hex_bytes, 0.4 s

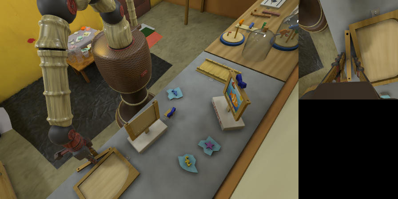R -372 756 250, 0 100 0, 54 0 -84, 24. Base. Camera 1577, -11 79 61, 99 13 0

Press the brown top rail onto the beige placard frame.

80B7FB8128037F7802FFF800800800
